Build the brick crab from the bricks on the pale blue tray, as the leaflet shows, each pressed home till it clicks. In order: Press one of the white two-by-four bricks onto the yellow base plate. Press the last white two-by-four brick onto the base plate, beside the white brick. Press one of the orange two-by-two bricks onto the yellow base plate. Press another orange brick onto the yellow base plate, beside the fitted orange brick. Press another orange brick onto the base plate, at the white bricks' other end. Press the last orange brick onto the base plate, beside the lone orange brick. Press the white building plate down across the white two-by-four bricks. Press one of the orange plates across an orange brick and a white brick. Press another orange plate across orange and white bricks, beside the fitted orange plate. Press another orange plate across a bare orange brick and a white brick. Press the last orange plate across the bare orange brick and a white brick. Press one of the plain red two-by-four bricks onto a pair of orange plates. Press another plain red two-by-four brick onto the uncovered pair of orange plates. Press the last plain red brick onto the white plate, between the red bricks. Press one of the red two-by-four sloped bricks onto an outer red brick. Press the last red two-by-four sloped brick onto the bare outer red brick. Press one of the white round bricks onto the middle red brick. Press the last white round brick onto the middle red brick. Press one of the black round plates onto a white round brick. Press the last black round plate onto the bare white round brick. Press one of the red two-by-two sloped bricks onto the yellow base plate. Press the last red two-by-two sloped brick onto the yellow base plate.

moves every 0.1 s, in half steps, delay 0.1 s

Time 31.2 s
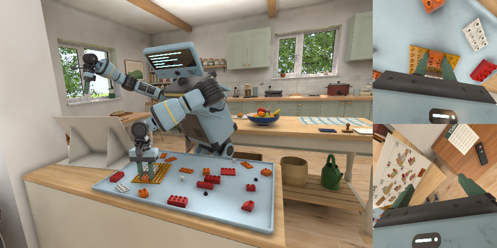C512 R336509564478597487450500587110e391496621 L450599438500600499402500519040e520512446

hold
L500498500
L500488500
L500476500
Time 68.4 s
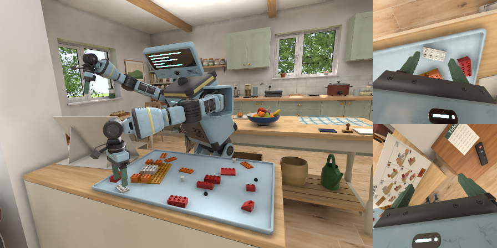C512 R335509564478597487450500587110e391496621 L428596425500600500435500576072e499531453

L503512499500498500500
L503524499
L500530500
L500528500
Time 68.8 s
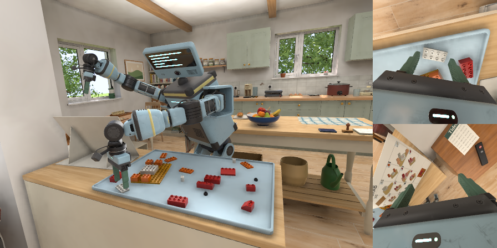C512 R336509564478597487450500587110e391496621 L429598425500600500434500575072e500532452

L500518500
L500508500
hold
L500502500500500500460
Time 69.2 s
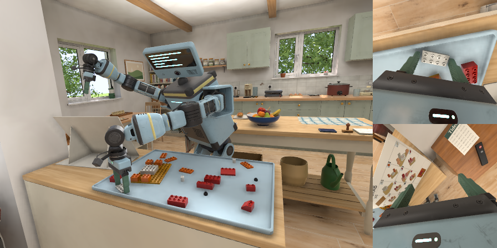C512 R336509564478597487450500587110e391496621 L429602424500600500434500575072e499534453

L500500500500500500460
L500500500500500500460
L500500500500500500490
L500500500500500500490
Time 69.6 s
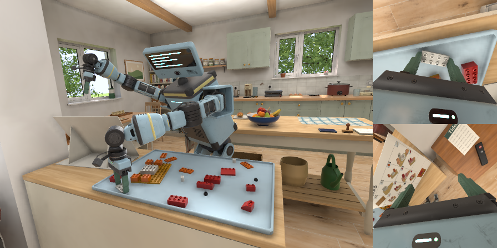C512 R336509564478597487450500587110e391496621 L429603425500600500434500575063e499534453

L502492501500500500490e504488497
L503482504500498500500
L510464515499492502500
L519448533500482500500
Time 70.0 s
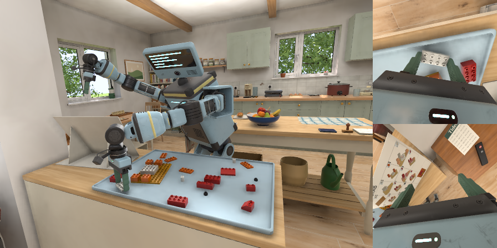C512 R335509564478597487450500587110e391496620 L429600425500600500433500574063e500532452

L534452555500470500500
L547468577500460500500
L557486592501452498500
L561496598501448498500
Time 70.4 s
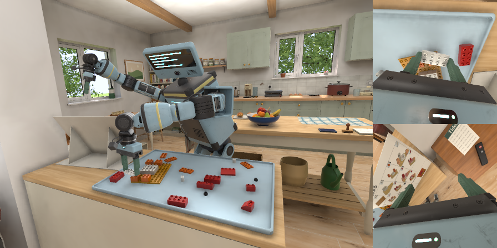C512 R336509564478597487450500587110e391496620 L437591439499600499417500555063e512526447

L556504591503452499500e550488488
L547510577503458499500e536494492
L533512554501470498500
L518510530500484500500
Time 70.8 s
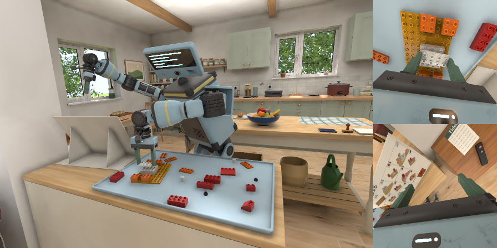C512 R336509564478597487450500587110e391496621 L448592457500600500403500524063e523524444

L507506513
hold
hold
L502500496501498498500
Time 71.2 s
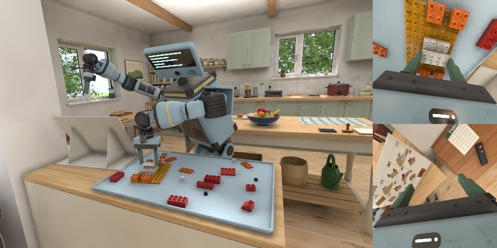C512 R336509564478597487450500587110e391496620 L450593460499600500402500520063e524525444

L503502495
L501504494
L499506493502500501500
L500510496
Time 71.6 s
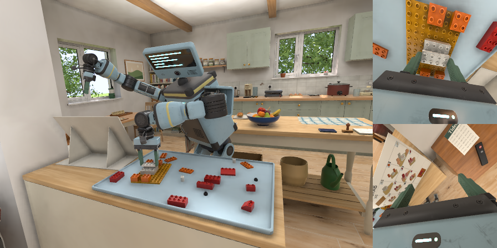C512 R336509564478597487450500587110e391496620 L450594459500600500402500519063e524525444

L500510496
L502508496
hold
L500502500
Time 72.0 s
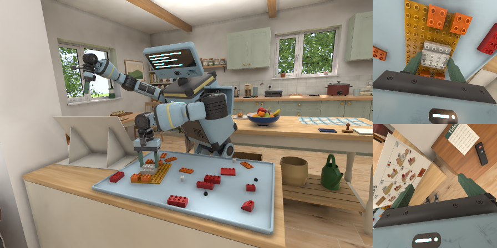C512 R335509564478597487450500587110e391496620 L450595458500600501402499519063e525526444

L497502501
L497506501
L500510500
L500518500
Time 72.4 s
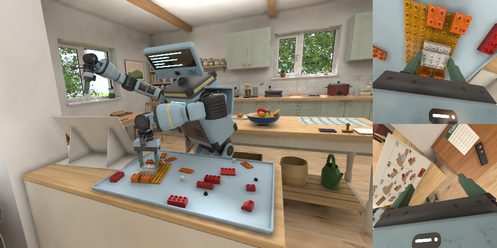C512 R336509564478597487450500587110e391496620 L450595458500600501402500519063e524526444

L500526500
L500528500
hold
hold
R504496502501502498500 L500514500
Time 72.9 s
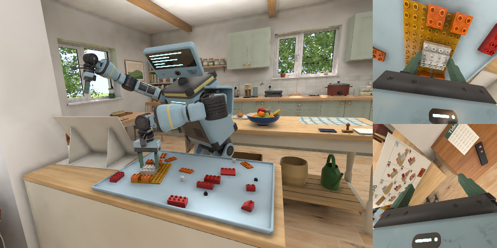C512 R336509565478597487450500587110e391496620 L450596458500600501402499519063e524527444

R514492508501506498500 L500506500
R541490522503512495500e503486540 L500504500
R567494540505520491500e507478567 L500502500500500500514
R591506555505526487500e505490584 L500500500500500500508
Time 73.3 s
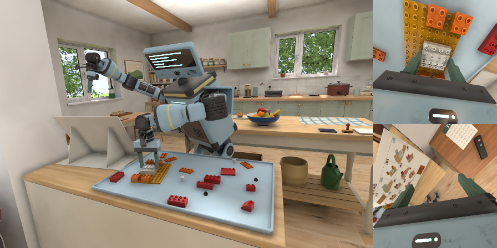C512 R342507568480597490456500590110e391495625 L450596458500600501402499519063e525527444

R606522561504530484500e506500591 L500498500
R611546564505532482500e509512598 L499488502
R614566566505534482500e508528595 L504472500
R613576565503532481500e508540591 L520450497500498500500
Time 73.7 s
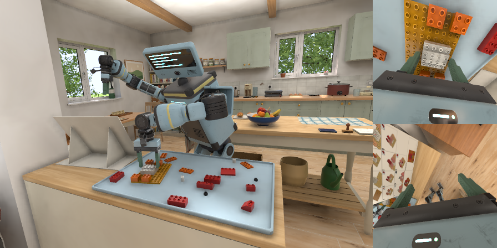C512 R364514581488599497478500597110e393494645 L450595458500600501402499519071e525526444

R605578558502530483500 L540432494500494500479
R585576545501524485500 L574422490500488500500
R560576532501516489500 L605424486499484497500
R532576517499508493500 L621428485501484498500
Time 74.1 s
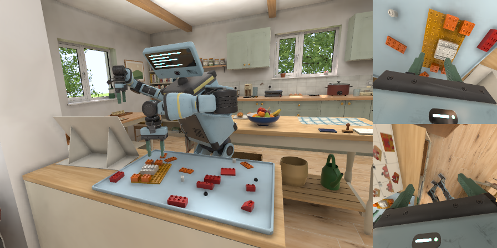C512 R384530593498600500497500600110e395503662 L462580457499600501401499513050e535521443

R512578507500504496500 L629438487500482500500
R504578502e501526514 L631462488500480500500
R503576499e502520513 L632486491501482498500
R500574500 L633498494499482497500
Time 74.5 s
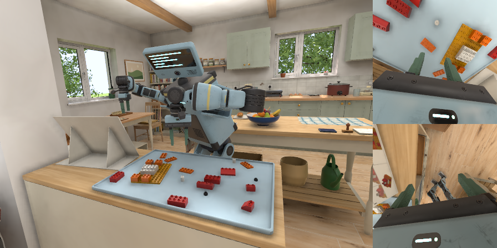C512 R387547594500600500500500600110e396511668 L490568454499600500400499499050e563522446

R500576500 L632502496499482497500
R500576500 L632502498501480498500
R500568500 L632502500501480498500e606554586
R500548500 L630504504501482498500e598542596
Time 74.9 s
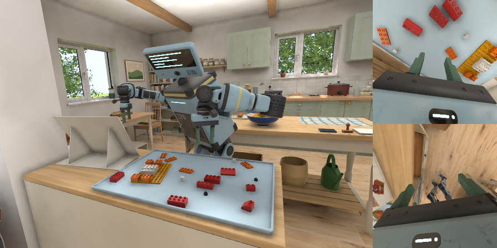C512 R387564594500600500500500600110e396517670 L518568454499600500401499485050e590531459

R500528500 L630504506501482498500e599512612
R499514502 L634502508502482496500e594478630
R499504502 L632502512501482498500e584454645
L629502513501482498500e565448646
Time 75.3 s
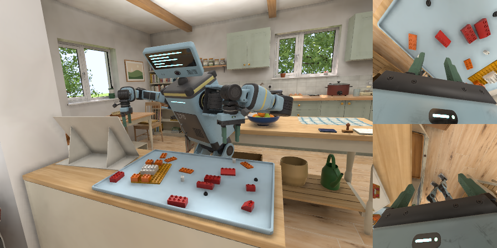C512 R387569594500600500500500600110e396519670 L547568455499600500404499472050e612534484

L627500513501482498500e544470635
L613502513500482500500e525496613
L595510512500486500500e514510589
L562510508501492498500e506520548
